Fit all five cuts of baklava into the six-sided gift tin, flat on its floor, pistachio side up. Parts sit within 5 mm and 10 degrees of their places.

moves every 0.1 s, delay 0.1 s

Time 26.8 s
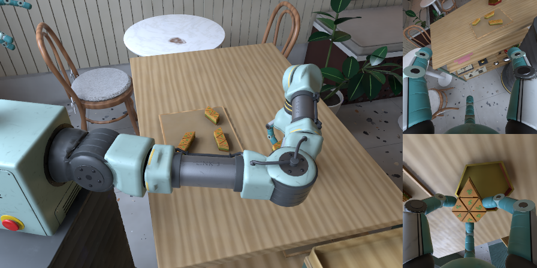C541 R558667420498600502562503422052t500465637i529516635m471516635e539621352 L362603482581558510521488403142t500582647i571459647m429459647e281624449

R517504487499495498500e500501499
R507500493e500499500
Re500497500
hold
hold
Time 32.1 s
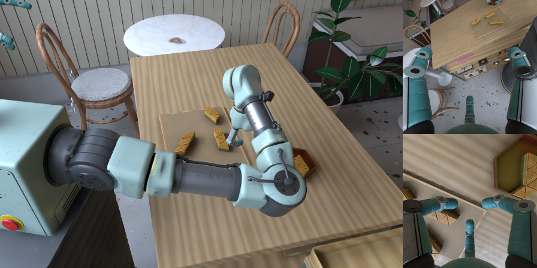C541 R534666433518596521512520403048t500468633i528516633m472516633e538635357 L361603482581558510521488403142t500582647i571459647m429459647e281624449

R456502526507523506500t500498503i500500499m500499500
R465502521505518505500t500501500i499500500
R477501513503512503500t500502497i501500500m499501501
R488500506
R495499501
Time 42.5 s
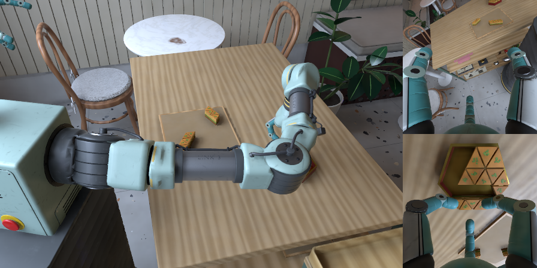C541 R561671429500600501403500477047t500468632i527516633m473516632e540623362 L362603482581558510521488403142t500582647i571459647m429459647e281624449

R441481506507512498500
R429487507507515498500
R422493508508516498500
R420497508508517499500
R420500509507517500500
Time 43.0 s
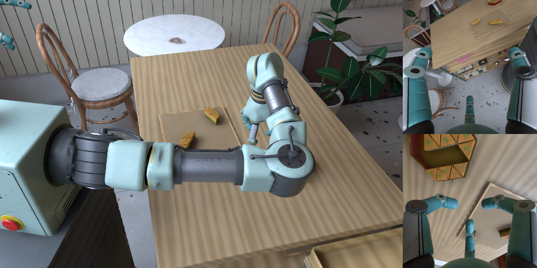C541 R537663432505599510400506494047t500468632i527516633m473516632e540620358 L361603482581558510521488403142t500582647i571459647m429459647e281624449

R420502509505516502500
R420503509503516503500
R421503509502516503500e491524560
R427504509501515503500e488513562
R436503507501514502500e487503557
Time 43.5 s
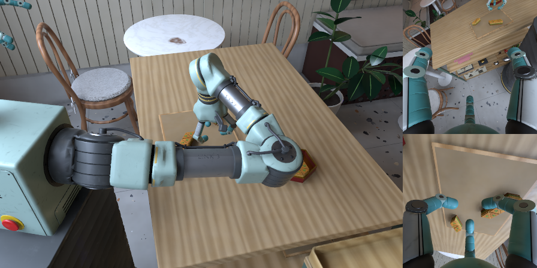C541 R507664436507599515402505517047t500468632i527516633m473516632e538630374 L361603482581558510521488403142t500582647i571459647m429459647e281624449

R453503505501510502500e488500544
R469502502501507501500e492499529
R485501501
R494500499500501501500
R499499499
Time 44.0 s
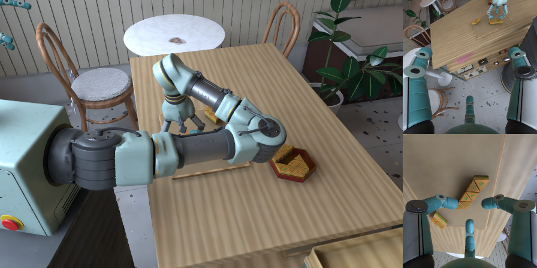C541 R484666439508598515406502533047t500468632i527516633m473516632e534630391 L361603482581558510521488403142t500582647i571459647m429459647e281624449

hold
hold
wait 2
R501499499
hold
hold
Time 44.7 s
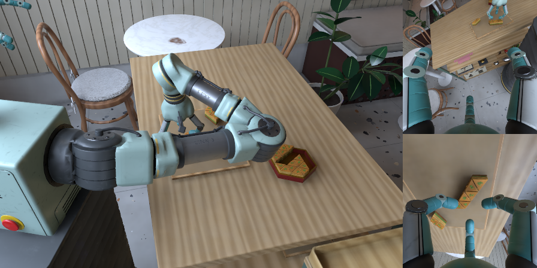C541 R484666439507599515406502533047t500468632i527516633m473516632e534630391 L361603482581558510521488403142t500582647i571459647m429459647e281624449

hold
R500501499498500501500
R500502500496500502500
R500505501494500503500e499499503
R501508502493500503500e499498503
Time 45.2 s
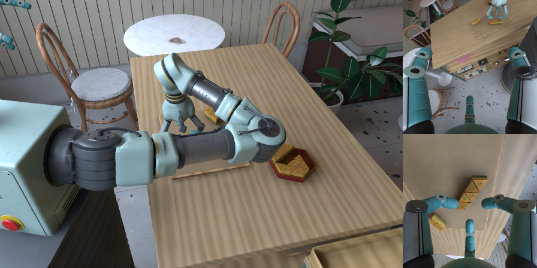C541 R484667439506599513406501533047t500468632i527516633m473516632e534630391 L361603482581558510521488403142t500582647i571459647m429459647e281624449

R501510502492500504500
R501512502491500504500
R500512501493500503500
R500512501496500502500
R500511500
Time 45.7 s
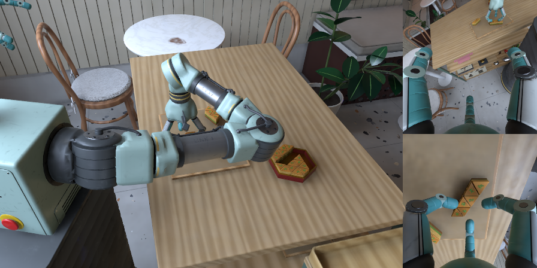C541 R484672440501600501406500533047t500468632i527516633m473516632e533631392 L361603482581558510521488403142t500582647i571459647m429459647e281624448

R500510499
R500508498
R500505499500500500500
hold
hold
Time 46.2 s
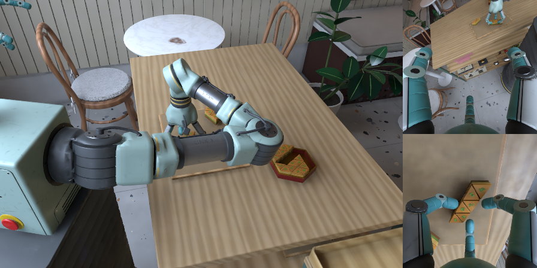C541 R484676440500600500406500533047t500468632i527516633m473516632e533633392 L361603482581558510521488403142t500582647i571459647m429459647e281624448

hold
Rt500503500i496498500m504498500
Rt500504500
Ri496497500m504498500
Rt500504500i496497500m504498500
R500499499t500506500i496497500m504498500
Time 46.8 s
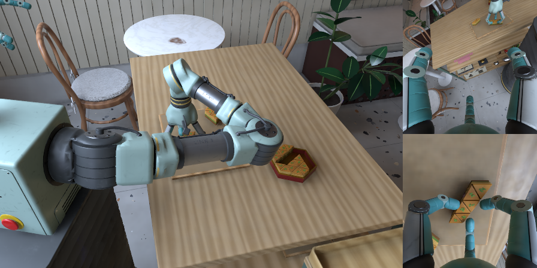C541 R484676440500600500406500533039t500472632i524514633m476514632e533633392 L361603482581558510521488403142t500582647i571459647m429459647e281624449

Ri495498500m504497500
Rt500499500i500500499m504497500
Rm504497499
Ri501500499m505496499
Rt500502499i498498499m501499499
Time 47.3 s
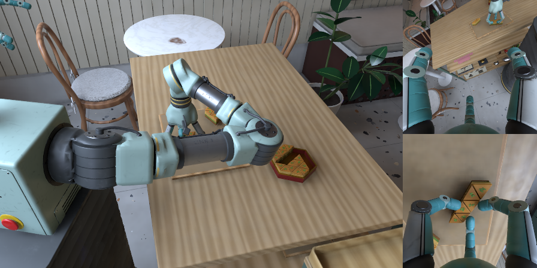C541 R484676440500600500406500533033t500474633i520513633m480512633e533633392 L361603482581558510521488403142t500582647i571459647m429459647e281624449

Rt500504499i496497499m501498499
hold
hold
R500496499
R500491499
R503485498i499497499
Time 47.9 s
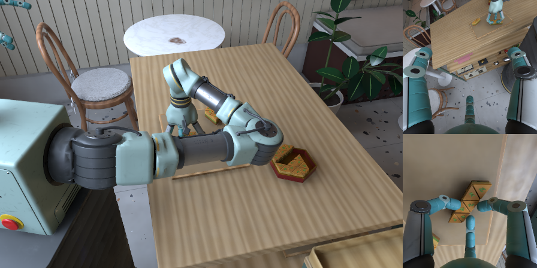C541 R484676440500600500406500533030t500473633i519512632m482511633e533633392 L361603482581558510521488403142t500582647i571459647m429459647e281624449

R509480497500501500500
R524477495500504500500
R542477492500507500500
R561480489500510500500
R574485486500512500500
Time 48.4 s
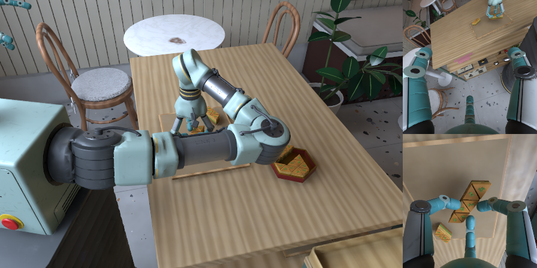C541 R494668438500600500407500538030t500473634i519512632m482511633e535628387 L361603482581558510521488403142t500582647i571459647m429459647e281624449

R582491485500513500500
R584495485500514500500
R585498485500514499500i500497499m500497499
R584499485500514499500
R584502485500513499500
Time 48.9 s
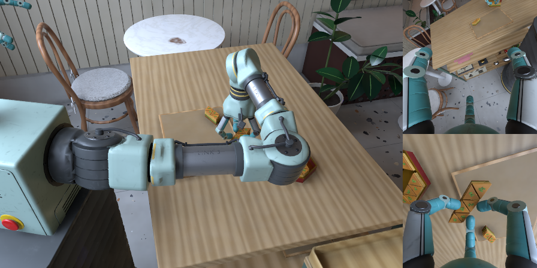C541 R529665433499600500417499555030t500473634i519511632m482511632e540621366 L361603482581558510521488403142t500582647i571459647m429459647e281624448

R582504485500513499500
R574507486500512499500
R562507488499510499500
R542507492499507499500
R524505495
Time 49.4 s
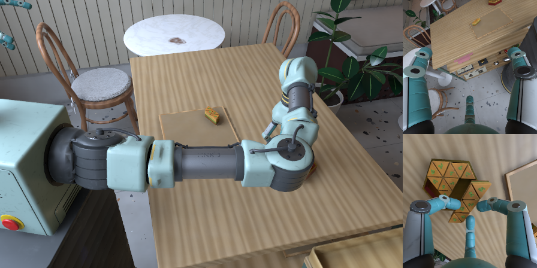C541 R561668427499600499428499569030t500473634i519511632m482511632e540619361 L362603482581558510521488403142t500582647i571459647m429459647e281624449

R509502498500502498500
hold
hold
hold
hold
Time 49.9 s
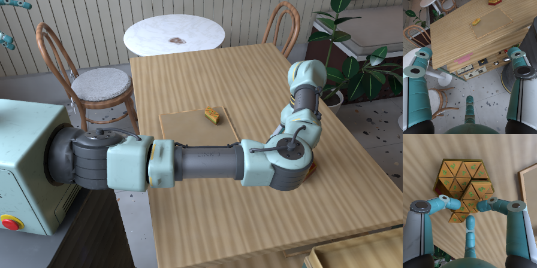C541 R565669426500600499430501571030t500473634i519511632m482511632e540619361 L361603482581558510521488403142t500582647i571459647m429459647e281624449

Rt500505497
hold
R498498500
hold
hold
hold
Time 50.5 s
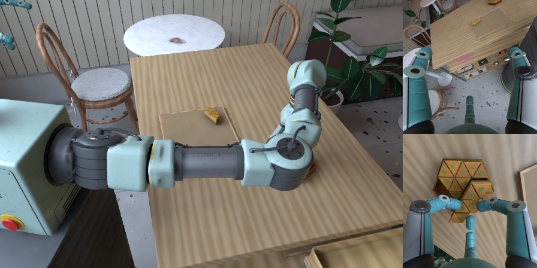C541 R565669427500600499430501571030t500473633i519511632m482511632e540619362 L362603482581558510521488403142t500582647i571459647m429459647e281624449

hold
R499498500499501499500
R499500500498501499500
R499503500497502498500
R499506500
R499508499
R499509499
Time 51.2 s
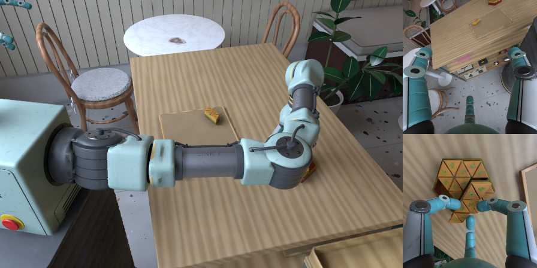C541 R565670427502600497431503572030t500473633i519511632m482511632e540620363 L362603482581558510521488403142t500582647i571459647m429459647e281624449

R498510499
R498510499
R498509499500499500500
R499506499
R499504499
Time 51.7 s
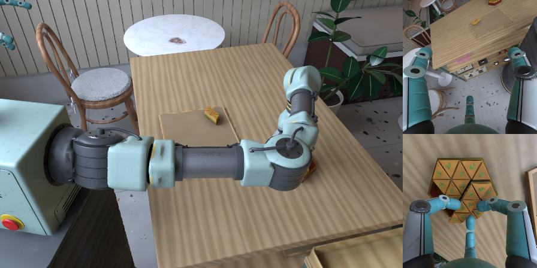C541 R565675427502600496431504572030t500473633i519511632m482511632e540621363 L362603482581558510521488403142t500582647i571459647m429459647e281624449

hold
hold
hold
Rt500503498i500498500m500498500
Rt500501499i500499500m500499500
Rt500499500i501500500m499500500
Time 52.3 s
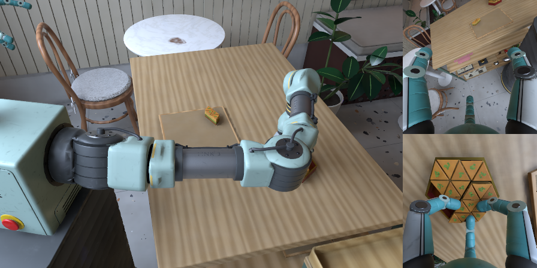C541 R565676427502600496430504572030t500473633i519511632m482511632e540621363 L362603482581558510521488403142t500582647i571459647m429459647e281624449

Rt500498500i502501500m498501500
Rt500496500i504502500m496503500
R499499499t500498500i505503500m494504500
Rm494503500
Rt500501499m496501500
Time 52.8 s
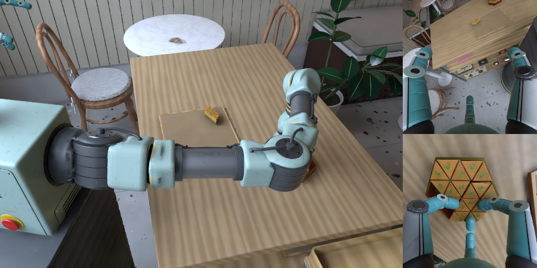C541 R565676427502600496430504572038t500470633i522513632m479513633e540621363 L361603482581558510521488403142t500582647i571459647m429459647e281624449

R499498499i502501500
R499496499
R499492499t500498500i503501500m496502500
R499486499m497501500
R498481500m498501500
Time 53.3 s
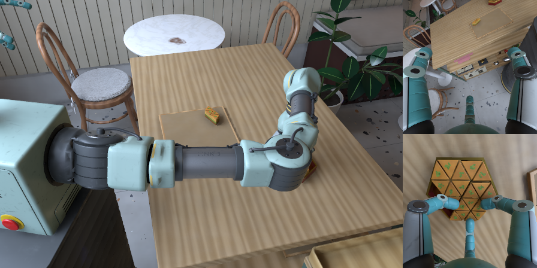C541 R565675427502600496430504572044t500470632i526515632m474515632e540621363 L362603482581558510521488403142t500582647i571459647m429459647e281624449

R493478503502496499500
R486477508505491498500
R471477519509481495500
R457479530513471493500
R444485540514462490500
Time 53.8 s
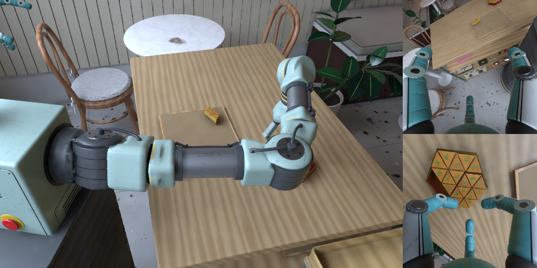C541 R559667431505600503421502562046t500469632i527515632m473516632e540619362 L362603482581558510521488403142t500582647i571459647m429459647e281624449

R437492545514457487500
R433497548512454485500
R432500549509454484500
R432502549504455484500e495514547
R433504549500456485500e491513558
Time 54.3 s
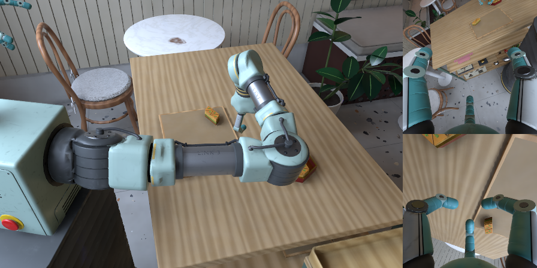C541 R533664452515595527401515503046t500469632i527515632m473516632e540622367 L361603482581558510521488403142t500582647i571459647m429459647e281624449

R436504547496458486500e487509564
R442504543495462488500
R456503533495471491500
R471502521497481494500
R486500510
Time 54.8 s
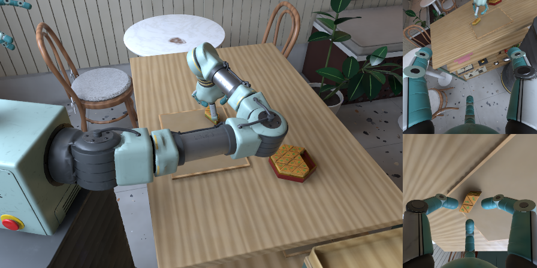C541 R509667470516594531419530450046t500469632i527515632m473516632e534625391 L361603483581558510521488403142t500582647i571459647m429459647e281624449

R495499503500496499500
R499499500
R500499499
hold
hold
hold
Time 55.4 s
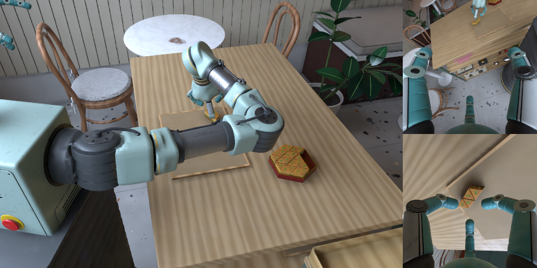C541 R506667472516594531422531446046t500469632i527515632m473516632e533626395 L361603482581558510521488403142t500582647i571459647m429459647e281624449

hold
R501499498
hold
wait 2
R500500500496500501500
R501501501493500503500
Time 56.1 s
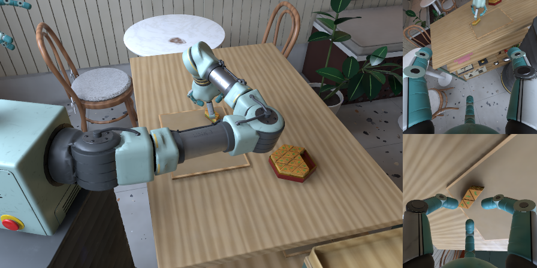C541 R507667472516594531422531446046t500469632i527515632m473516632e533626394 L361603482581558510521488403142t500582647i571459647m429459647e281624449

R502504503487500506500
R502507504484501509500
R502509504481500510500
R502510504482500510500
R501510503486500507500
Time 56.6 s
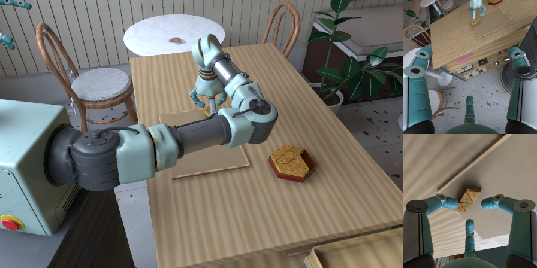C541 R507670473506599511420511441046t500469632i527515632m473516632e530624401 L361603482581558510521488403142t500582647i571459647m429459647e281624449

R500510501491500505500
R500510499
R500510499
R500508499
R500505499
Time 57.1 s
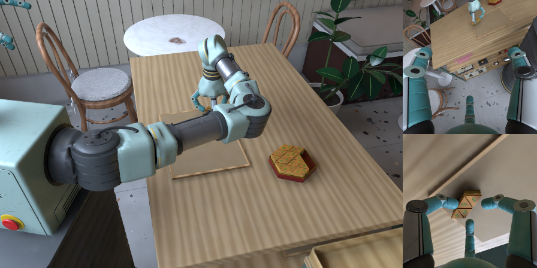C541 R508675474500600500419500441046t500469632i527515632m473516632e528625406 L361603482581558510521488403142t500582647i571459647m429459647e281624449

hold
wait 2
Rt500503500i497498500m503498500
Rt500504500i496498500m504498500
Rm504498500
Rt500506500i496498500m504498500
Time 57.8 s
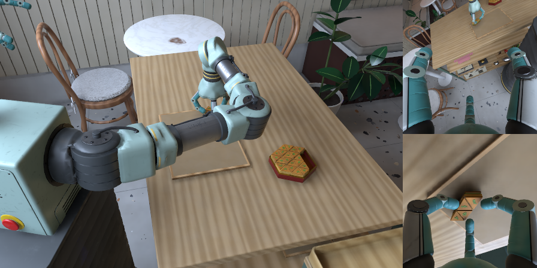C541 R508676474500600500419500441042t500471633i525514632m475514632e528626406 L361603482581558510521488403142t500582647i571459647m429459647e281624449

Ri496498500m504498500
Rt500504500i496498500m504498500
Rt500499500i501500500m504497500
Rm504497500
Rm504496500
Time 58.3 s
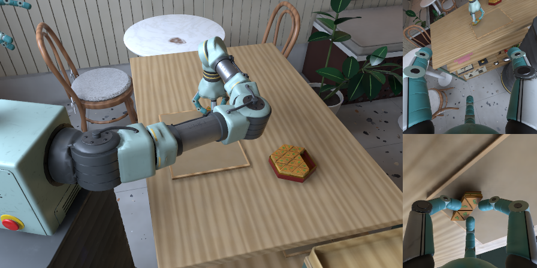C541 R508676474500600500419500441034t500474633i522513633m480513633e528626406 L361603482581558510521488403142t500582647i571459647m429459647e281624449

Rt500502499i497498499m501498499
Rt500504498i495497498m501498497
hold
R500498499m502498498
R500495499t500504499i499498500
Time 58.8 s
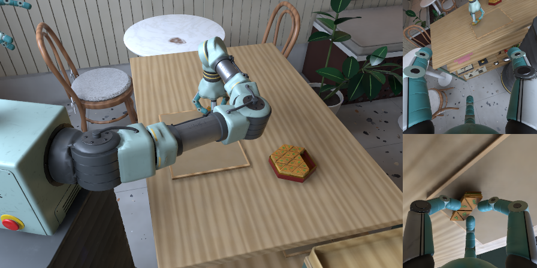C541 R508676474500600500419500441031t500473633i519512632m482512632e528626406 L361603482581558510521488403142t500582647i571459647m429459647e281624449

R500491499m501497500
R501486498
R505481495500501500500
R515478487500503500500i500497499m500496499
R527477478500504500500
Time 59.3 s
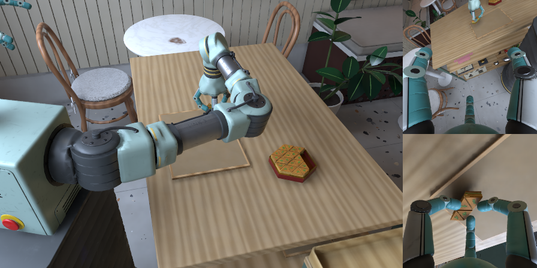C541 R508673473500600500419500441031t500474633i519512632m482512633e528623406 L361603482581558510521488403142t500582647i571459647m429459647e281624449

R541480466500506500500
R552484457500508500500
R559490451500510500500
R562494448500510500500
R564497448500510500500
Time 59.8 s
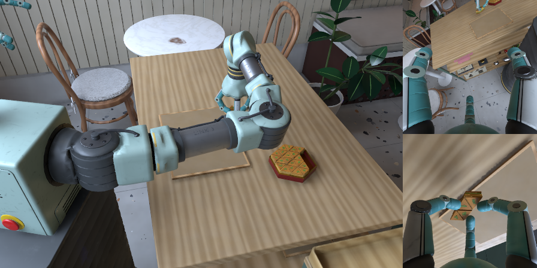C541 R528665457500600500413500450031t500473634i519512632m482512632e535619390 L361603482581558510521488403142t500582647i571459647m429459647e281624449

R564499448499510500500
R564499448499510500500
R563500448499510500500
R562501449500510500500
R560504450500509500500
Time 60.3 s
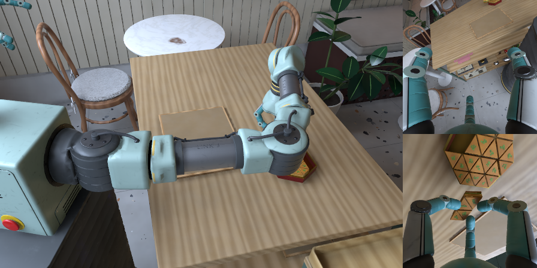C541 R553665438499600499407499462031t500473634i519512632m482512632e539617370 L361603482581558510521488403142t500582647i571459647m429459647e281624449

R553506456500508499500
R543506464500507499500
R528505476
R515503487
R505501494
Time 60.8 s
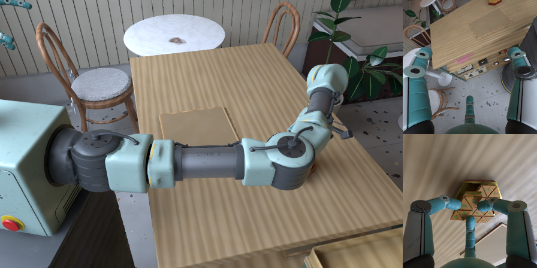C541 R576668420499600500404499473031t500473634i519512632m482512632e540617360 L362603482581558510521488403142t500582647i571459647m429459647e281624449

hold
hold
R499498499
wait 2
R499498500501501499500
R498499500502502497500
R498501499502502496500
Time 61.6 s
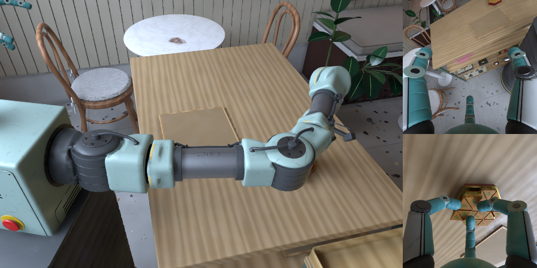C541 R577669419499600500404499474031t500473634i519512632m482512632e540617359 L362603482581558510521488403142t500582647i571459647m429459647e281624449

R498503499502502496500
R498505499
R499508499
R499509499
R499510499
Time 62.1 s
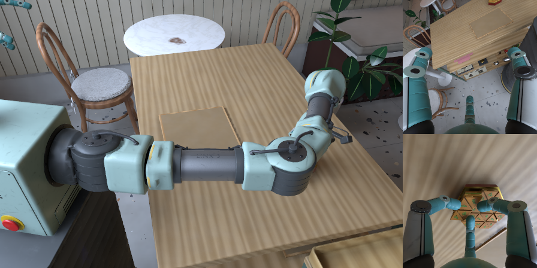C541 R576671419504600502403504476031t500473634i519512632m482512632e540617357 L362603482581558510521488403142t500582647i571459647m429459647e281624449

R499509499
R499509499
R499507499
R499504499
hold
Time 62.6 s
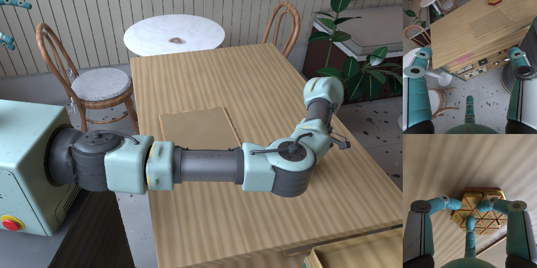C541 R577676419504600502403504476031t500473634i519512632m482512632e540618356 L362603482581558510521488403142t500582647i571459647m429459647e281624449

R499499499
hold
hold
hold
hold
R498498500
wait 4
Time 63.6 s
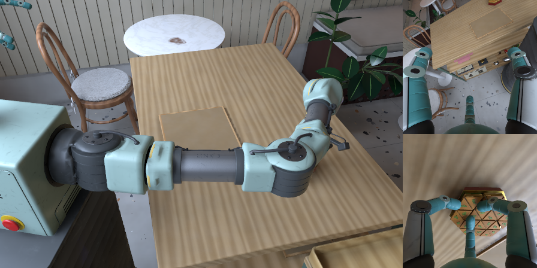C541 R576677419504600502403504476031t500473634i519512632m482512632e540618356 L362603482581558510521488403142t500582647i571459647m429459647e281624449

Rt500502499i500499500m500498500
Rt500499500i499500500m501500500
Rt500498500i501501500m499501500
Rt500497500i503502500m497502500
Rt500497499i506503500m493503500
hold
Rt500500499
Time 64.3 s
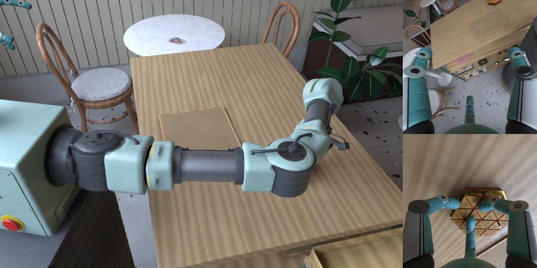C541 R576677419504600502403504476035t500471634i521513632m481513632e540618356 L362603482581558510521488403142t500582647i571459647m429459647e281624449

hold
R498497499
R498494499m499500500
R499487499
R499479499
R497471498501500499500
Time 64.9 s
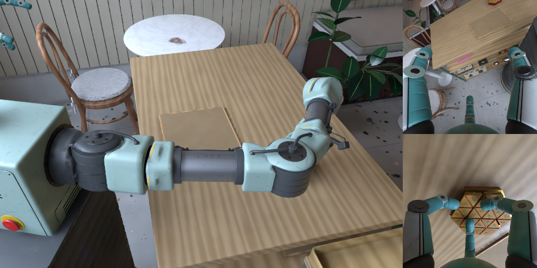C541 R576675419504600502403504476042t500470633i525515632m475515632e540618356 L362603482581558510521488403142t500582647i571459647m429459647e281624449

R493465497502500497500
R487463493503500494500
R479462490504500491500
R473462487505500488500
R469461486506500487500
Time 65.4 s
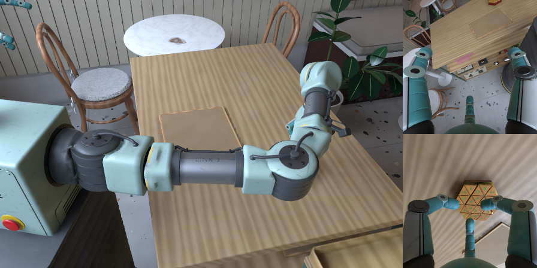C541 R574663418508600504403509476042t500470633i525515632m475515632e539615351 L362603482581558510521488403142t500582647i571459647m429459647e281624449

R469463486506500486500i501500501
R469465486506500486500
R473472488505500488500
R479480490504500491500
R486488493502500495500
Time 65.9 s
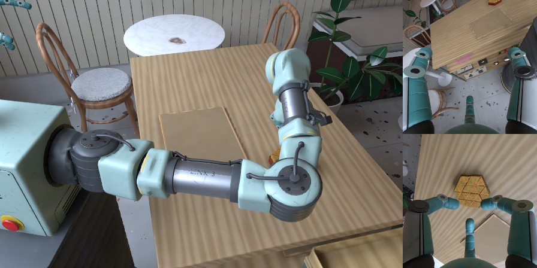C541 R562648413528595513407530478042t500470633i525515633m475515632e537613338 L361603482581558510521488403142t500582647i571459647m429459647e281624449

hold
hold
R499498499500500500500
hold
hold
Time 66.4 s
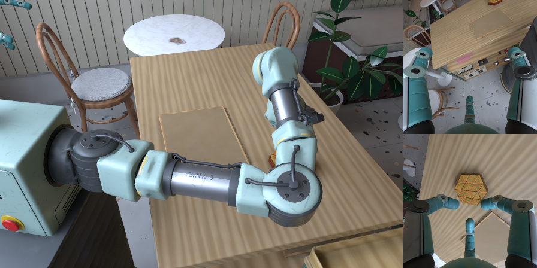C541 R558644411534593515409537479043t500470633i526515633m475515632e536613336 L361603482581558510521488403142t500582647i571459647m429459647e281624449

hold
hold
hold
hold
hold
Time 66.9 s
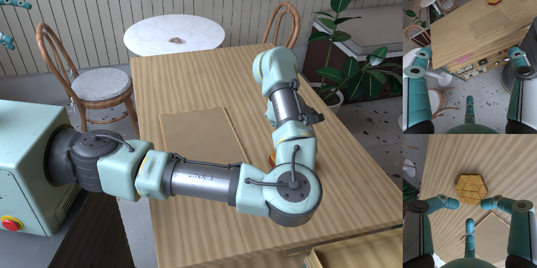C541 R558644411534593515409537479043t500470633i526515633m475515632e536613336 L361603482581558510521488403142t500582647i571459647m429459647e281624449

done
